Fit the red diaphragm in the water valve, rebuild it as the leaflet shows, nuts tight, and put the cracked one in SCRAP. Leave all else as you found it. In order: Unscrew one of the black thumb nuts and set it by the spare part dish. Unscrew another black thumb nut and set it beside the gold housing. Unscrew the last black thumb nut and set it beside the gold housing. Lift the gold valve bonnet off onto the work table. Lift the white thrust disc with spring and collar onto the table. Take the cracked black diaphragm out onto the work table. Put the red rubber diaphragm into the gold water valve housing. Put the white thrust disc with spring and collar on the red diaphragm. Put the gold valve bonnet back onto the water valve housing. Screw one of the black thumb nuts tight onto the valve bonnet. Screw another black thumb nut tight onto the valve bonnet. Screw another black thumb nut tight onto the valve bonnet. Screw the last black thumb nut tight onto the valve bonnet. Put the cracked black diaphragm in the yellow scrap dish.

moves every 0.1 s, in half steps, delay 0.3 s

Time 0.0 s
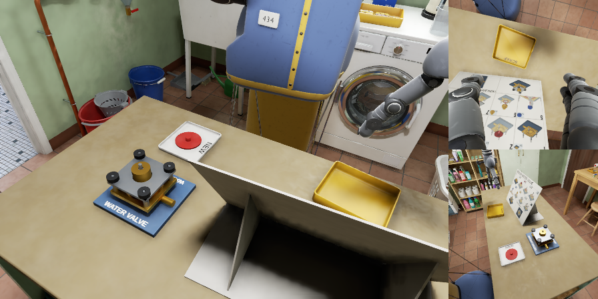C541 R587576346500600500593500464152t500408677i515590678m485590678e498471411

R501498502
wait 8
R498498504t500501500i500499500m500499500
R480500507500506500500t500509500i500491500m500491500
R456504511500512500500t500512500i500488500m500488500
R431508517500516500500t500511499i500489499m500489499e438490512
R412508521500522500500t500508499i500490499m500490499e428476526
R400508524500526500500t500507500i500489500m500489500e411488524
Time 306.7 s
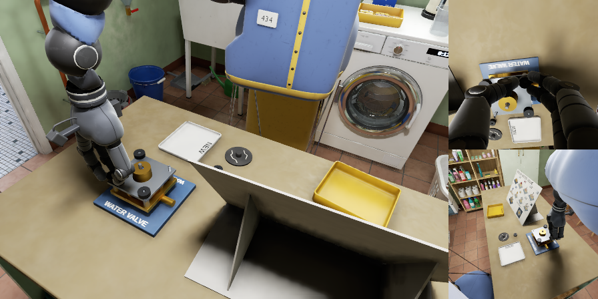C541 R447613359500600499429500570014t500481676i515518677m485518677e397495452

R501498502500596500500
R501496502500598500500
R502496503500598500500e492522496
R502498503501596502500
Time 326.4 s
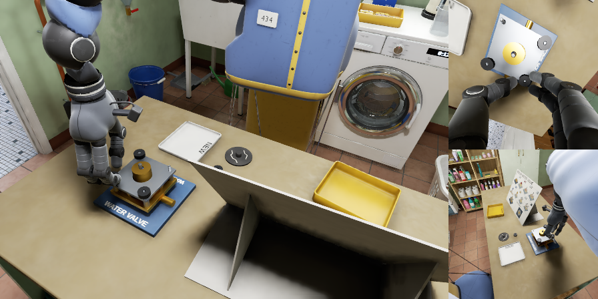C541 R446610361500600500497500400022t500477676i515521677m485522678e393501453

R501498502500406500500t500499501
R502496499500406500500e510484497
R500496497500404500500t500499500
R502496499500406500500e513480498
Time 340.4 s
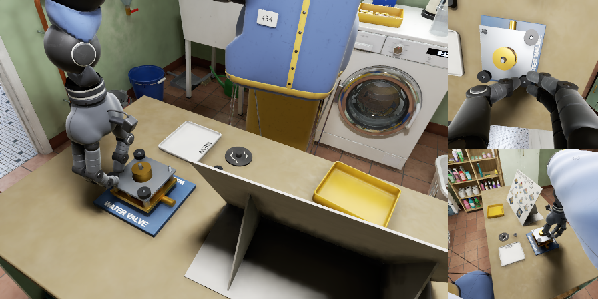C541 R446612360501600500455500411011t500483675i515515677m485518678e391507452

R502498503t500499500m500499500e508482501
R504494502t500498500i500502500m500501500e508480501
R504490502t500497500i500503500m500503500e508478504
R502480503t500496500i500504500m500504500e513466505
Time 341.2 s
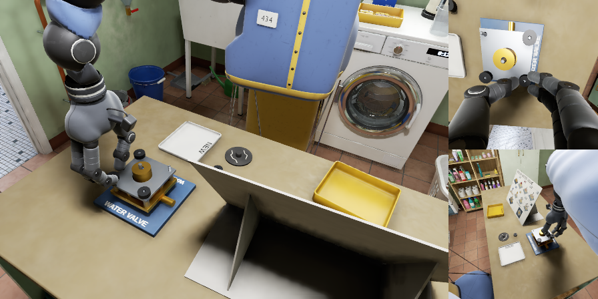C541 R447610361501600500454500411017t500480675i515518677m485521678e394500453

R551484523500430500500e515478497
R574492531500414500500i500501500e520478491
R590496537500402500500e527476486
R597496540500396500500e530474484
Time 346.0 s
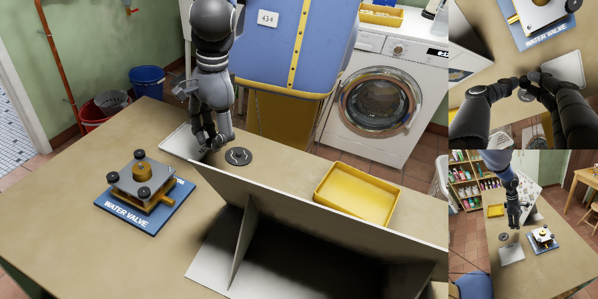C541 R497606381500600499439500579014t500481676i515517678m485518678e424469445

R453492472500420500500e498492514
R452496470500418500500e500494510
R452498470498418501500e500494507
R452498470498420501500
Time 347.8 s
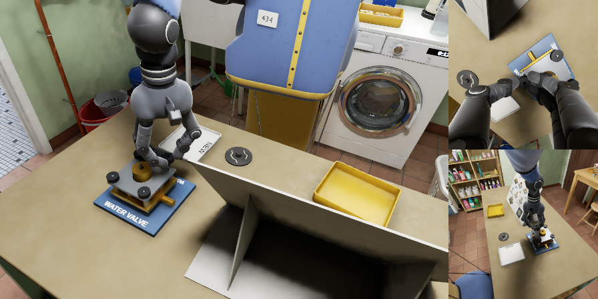C541 R475607369500600500407500463014t500481676i515517678m485518678e418470449

R502510499e484524492
R502510499e484524492
R503508500500498500500e484524492
R504508502e487520492
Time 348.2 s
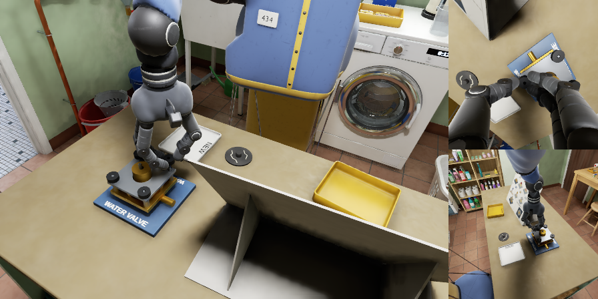C541 R475608369500600500407500463014t500481676i515517678m485518678e417472449

R502508503
R502510503
R503508500
R503504500
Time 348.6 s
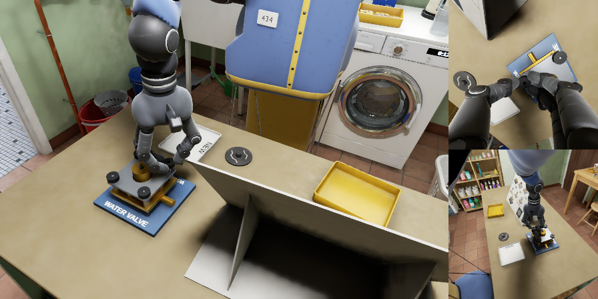C541 R475611368501600500408500462014t500481676i515517678m485518678e414476447

hold
hold
R503498500500542500500
R503498500500582500500
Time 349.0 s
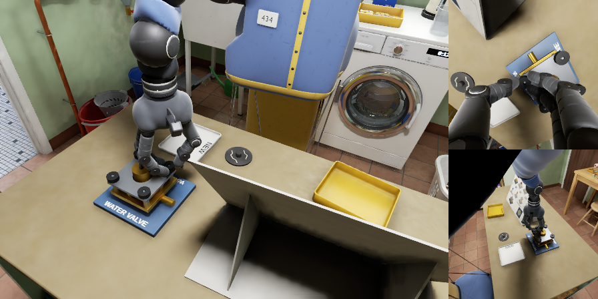C541 R475613368500600500408500462014t500481676i515517678m485518678e414477446

R503498500500598500500e484526494
R503500500500598500500
R503500500500598500500
R501500502500600500500e484526494
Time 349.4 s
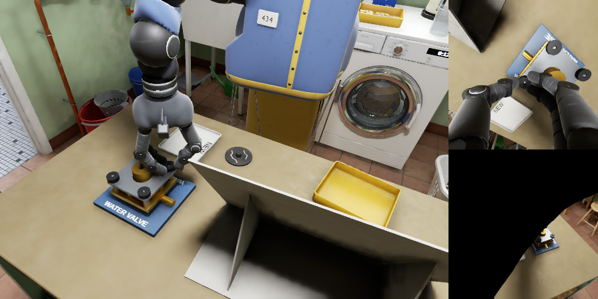C541 R475613368500600500400500500014t500481676i515517678m485518678e412480446

R502498499500598500500
R503498500500596500500
R501498502500598500500e485526496
R501498502500600500500
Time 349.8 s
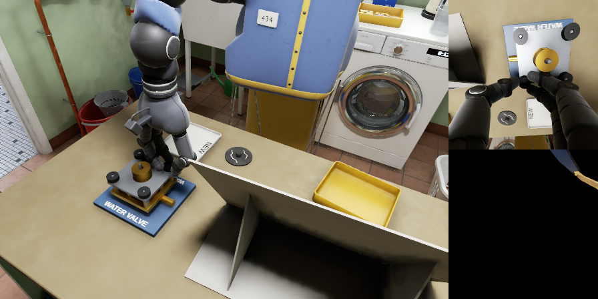C541 R475613368500600499426500568014t500481676i515517678m485518678e409484445

R501498502500598500500e489524495
R501498502500598500500
R501498502501598502500
R501498502501596502500e489522495
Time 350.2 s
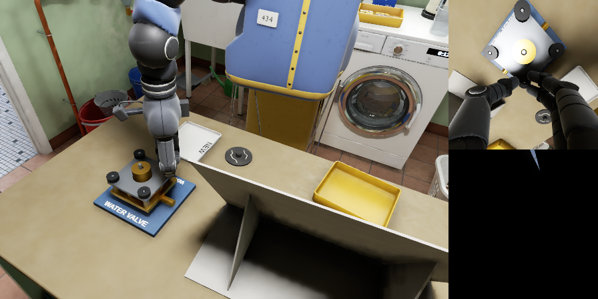C541 R475613368500600500491500600014t500481676i515517678m485518678e406489444

R502498503500598500500
R501498504498598501500e487522499
R501498504500598500500
R502498503501598502500e490520497
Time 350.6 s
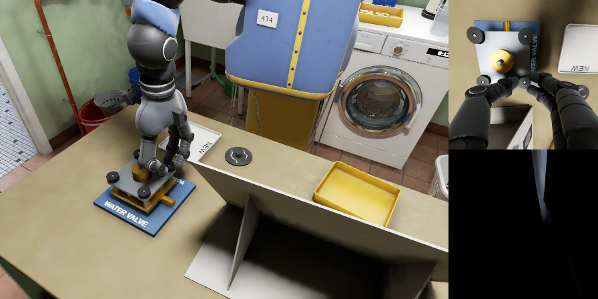C541 R474613368500600500560500580014t500481676i515517678m485518678e404493444

R502498503501600502500
R503498505501596502500e490520497
R503498505500594500500
R503498505500592500500e490520500
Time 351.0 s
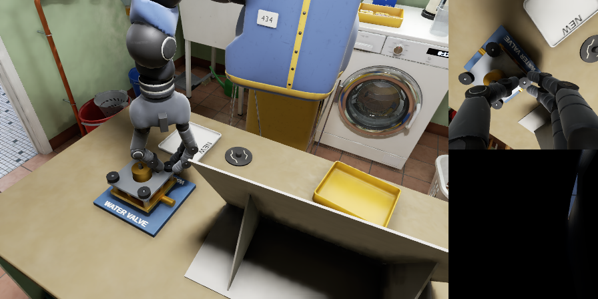C541 R474613368500600500598500519014t500481676i515517678m485518678e402498444

R503498505500594500500
R505498504500594500500
R505498504501592502500e492520496
R505498504501588502500e498508497
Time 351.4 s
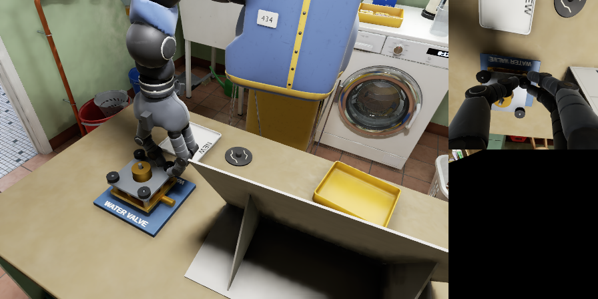C541 R474613369500600501587500450014t500481676i515517678m485518678e400501443

R507498503500588500500e505482504
R504498502500590500500e503484505
R504496502500592500500
R504498502500568500500
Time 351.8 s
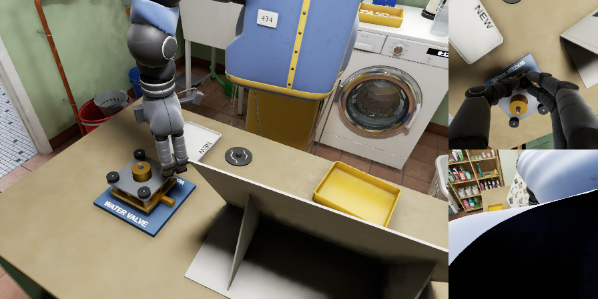C541 R474613369501600500535500406014t500481676i515517678m485518678e399504443

R504498502500532500500
hold
hold
R504494502t500507498i500496499m500493498e507486503
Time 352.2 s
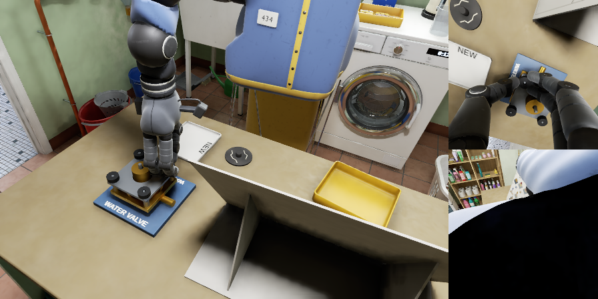C541 R475613369501600500480500402014t500481676i515517678m485518678e399504443

R504490502t500502499i500499499m500498499e511474505
R504486502t500499500i500501500m500501500e509474506
R501484502500494500500t500498500i500502500m500502500e509472509
R501484502500460500500t500496500i500503500m500502500e507478507
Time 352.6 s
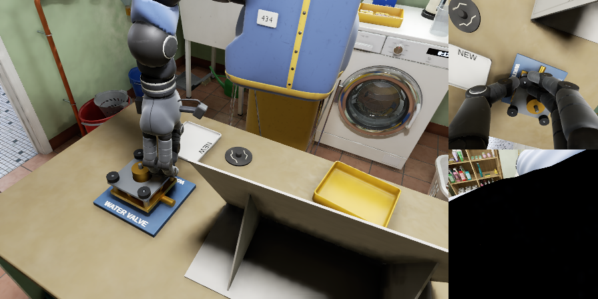C541 R475613369501600500479500402015t500481676i515518678m485519678e399502443

R501488502500424500500m500503500e506482505
R500492500500408500500t500497500i500503500e506482505
R499494498500406500500e508482504
R500496500500406500500t500498501i500502500
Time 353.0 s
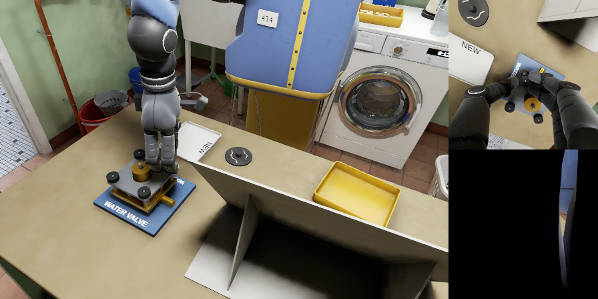C541 R475610369501600500500500400020t500478676i515520678m485521678e402496445

R500496500500406500500
R502496499500404500500e508484501
R502496499500404500500
R502498499500406500500e511482502
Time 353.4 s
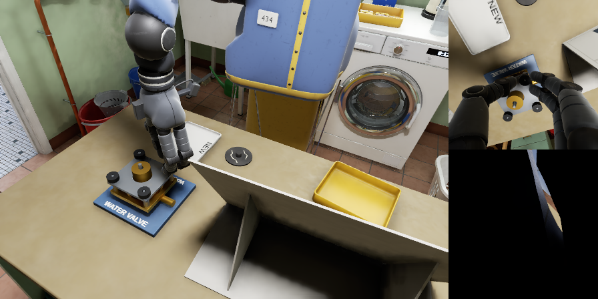C541 R474610369500600501564500423025t500476677i515523678m485523678e404492446

R502498499500408500500e503496500
R502496499500410500500
R503498500500412500500
R504498499500408500500e508486501
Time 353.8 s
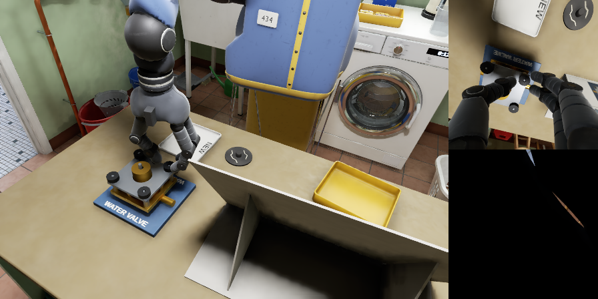C541 R474610368500600501599500485026t500475677i515523678m485523678e406488446

R504498499500404500500
R504496499500402500500e511480502
R504496499499402498500
R504496499499402498500e512480504
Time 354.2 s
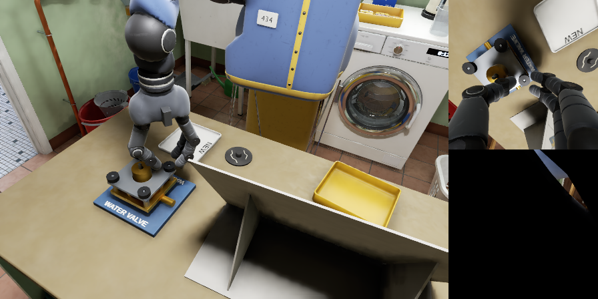C541 R474610368500600501586500551026t500475677i515523678m485523678e408486446

R503498500500402500500
R504496499498402501500
R506498501500402500500e514482502
R506496501500400500500
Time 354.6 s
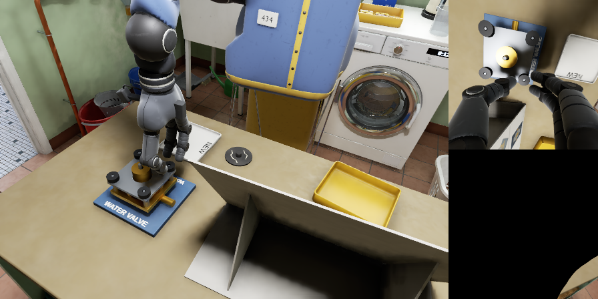C541 R474610368500600500529500596026t500475677i515523678m485523678e411481446

R504496502499402498500e515480504
R505498504499402498500
R505498504500402500500
R505498504500400500500e518480502
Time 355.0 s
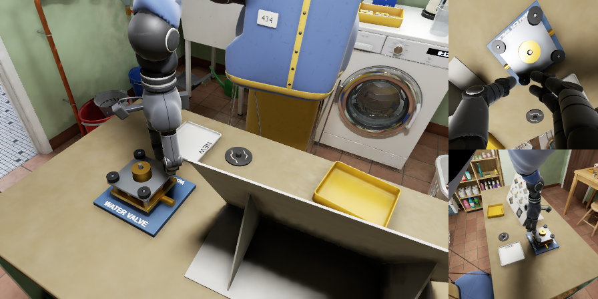C541 R475610367499600500456500590026t500475677i515523678m485523678e415476447

R502498503500400500500
R502496503500402500500
R503496505500402500500e518480505
R502500503499404498500
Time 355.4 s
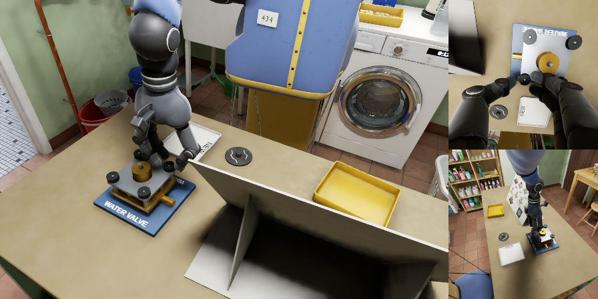C541 R475610368500600500407500536026t500475677i515523678m485523678e419471448

R502504503499400498500e520482501
R502506503500420500500
R504502502500458500500
hold
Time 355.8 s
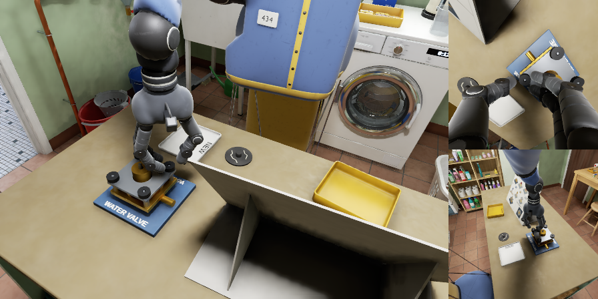C541 R475610368501600499407500464026t500475677i515523678m485523678e423466449

hold
hold
R503502500t500506500i500495500m500494500e491514494
R503506500e481524491
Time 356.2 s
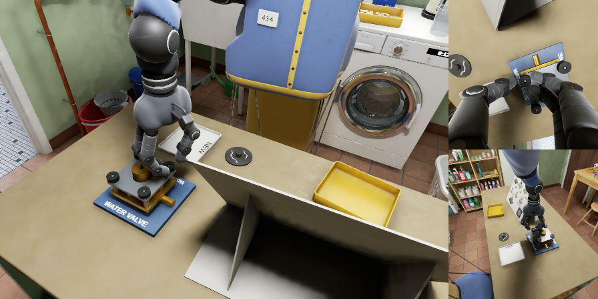C541 R475611369501600500421500439026t500475677i515523678m485523678e426464449

R501506502t500506500i500495500m500494500e477528492
Rt500506500i500495500m500500499e478526493
Rt500503499i500498500m500497499e478526493
R503502500500506500500t500507497i500495498m500493498e473534492
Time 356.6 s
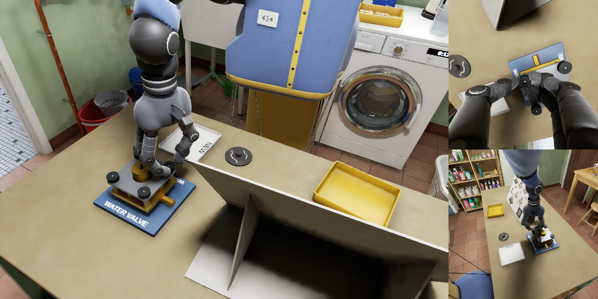C541 R475612369501600500420500440017t500480677i515520678m485519679e424466448

R503502500500540500500t500511495i500492497m500490497e464544491
R504502499500576500500t500512495i500491497m500490497
R503502498500592500500t500512495i500491497m500490497
R503500498501598502500
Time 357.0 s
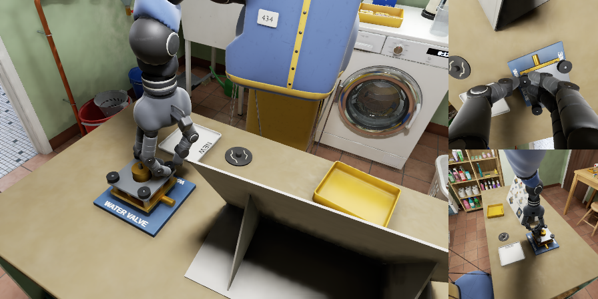C541 R475612369501600499417500444015t500481677i515518678m485518678e419470448

R502502499501602502500e484528492
R502502499500600500500
R502500499500602500500
R500502500501602502500e484526492
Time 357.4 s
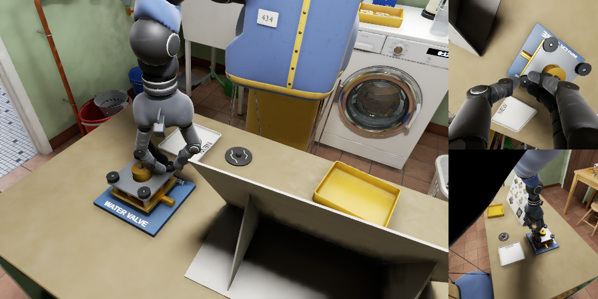C541 R475612368500600500400500509013t500482676i515518678m485518678e414478446

R500502500501600502500
R500502500500602503500e487522495
R500502500498600501500
R500500503500600500500
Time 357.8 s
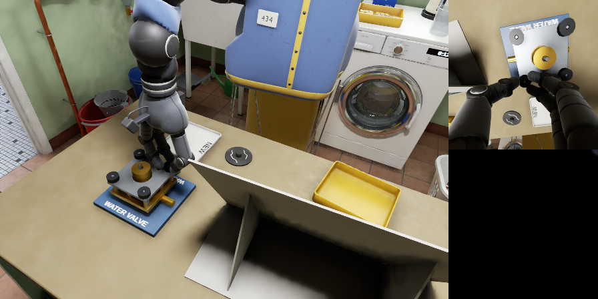C541 R475612368500600500433500574013t500482676i515518678m485517678e410482445

R500502503500600500500e487526495
R500502503501598502500
R501500504501596502500e497510495
R501502504500592500500e496508498
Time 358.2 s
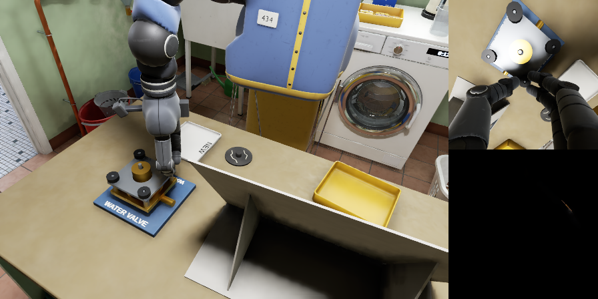C541 R474612367500600499502501600013t500482676i515517678m485517678e407487445

R501502504500592500500
R501502504500594500500e488524496
R501502504501596502500
R502502506501596502500e489524495
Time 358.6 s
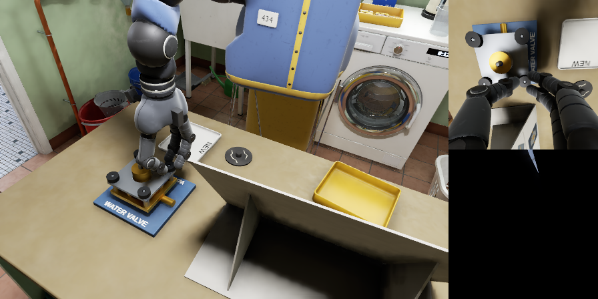C541 R474612368500600500566500575013t500482676i515517678m485517678e406489445

R503502505500596500500
R503502505500596500500e486524498
R503502505500596500500
R505502507500596500500e489522498
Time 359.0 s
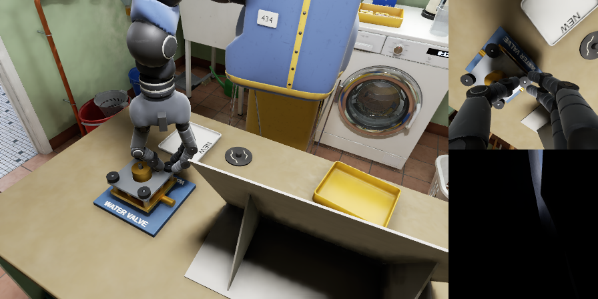C541 R474612368500600500599500515013t500482676i515517678m485517678e404493444

R506502505502596499500e489524498
R506502505502596499500e490522497
R505502504500596500500
R507502503501596502500
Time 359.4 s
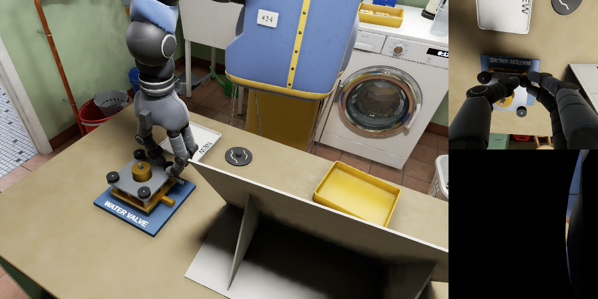C541 R474612369500600500584500446013t500482676i515518678m485517678e401497444

R507502503501596502500e491524494
R507502503500596500500
R507502503500586500500e492520499
R506502501500552500500
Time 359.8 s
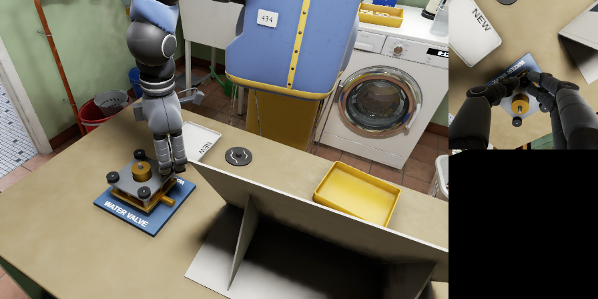C541 R474612369500600500529500404013t500482676i515517678m485517678e400501443

R504502502500520500500
R504502502
hold
Rt500508497i500494498m500493498
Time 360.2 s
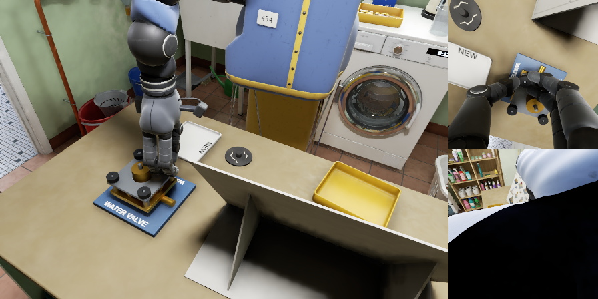C541 R475612369501600500480500402013t500482676i515518678m485517678e399504443

R504500502t500502499i500498499m500498499e503492500
R504496502t500499500i500501500m500501500e508478504
R504492502t500498500i500502500m500502500e508478504
R504490502500490500500t500497500i500503500m500503500e506480505
R503486500500456500500t500496500i500504500m500505500e506480505
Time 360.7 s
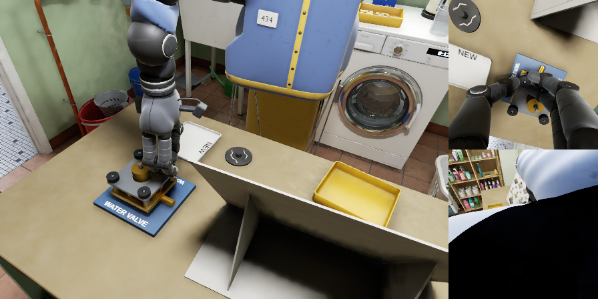C541 R475612369501600500479500402014t500481676i515518678m485518678e399503443

R501488502500422500500t500496500m500504499e506482505
R501492502500408500500e506484505
R500494500500406500500m500501500e506484505
R500496500500406500500t500499500
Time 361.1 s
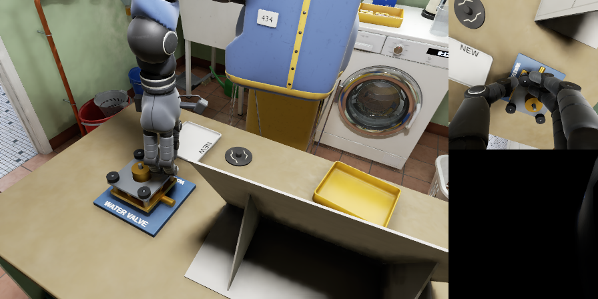C541 R475611369501600500493500400021t500478676i515521678m485521679e401497444

R500496500500406500500e507484503
R500496500500404500500
R502496499500406500500m500499500e508482501
R502498499500406500500
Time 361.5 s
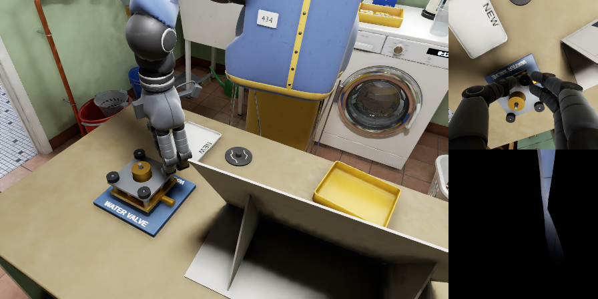C541 R474610369501600501559500419026t500475676i515523678m485524678e403493445

R502498499500406500500e511484502
R502498499500410500500
R502496499500412500500e499502498
R504496499500410500500
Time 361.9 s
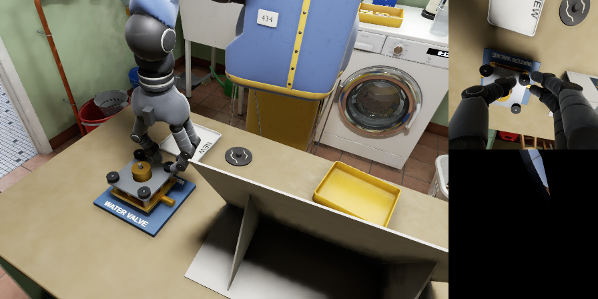C541 R474610369500600501598500478026t500475676i515523678m485524678e405489445

R504498499500404500500e507490500
R504498499500400500500
R504496499500402500500e512480504
R504496499499402498500
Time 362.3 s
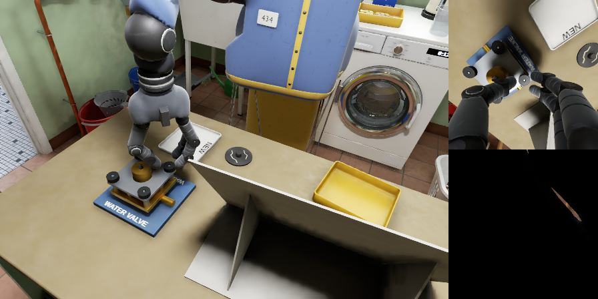C541 R474610368500600501590500544026t500475676i515523678m485523678e407487445

R506498501499402498500e512480504
R504498502500402500500
R504496499498402501500
R506498501500402500500e512482504
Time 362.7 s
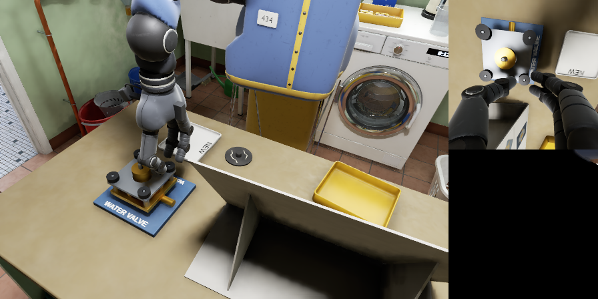C541 R474610368500600500536500593026t500475676i515523678m485523678e410483446

R506498501500400500500
R504496502500402500500e513480505
R505496504499402498500
R503496505500402500500e513480505
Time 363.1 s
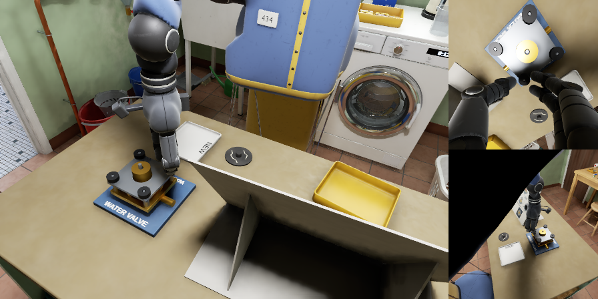C541 R475610368499600500463500593026t500475676i515523678m485523678e414477446

R503498505500400500500
R505498504500402500500e517480503
R502498503500400500500
R502500503500402500500e518482502
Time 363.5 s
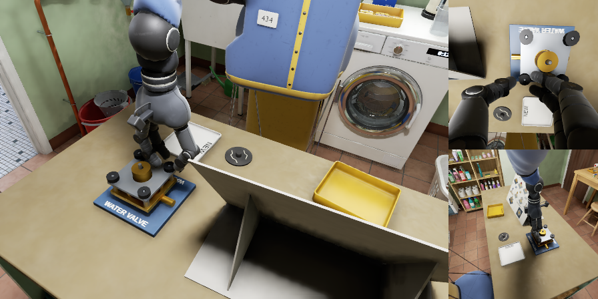C541 R475610368500600499410500543026t500475676i515523678m485523678e417472448

R502506503500402500500
R501506502500424500500
R501502502500462500500e504496499
hold
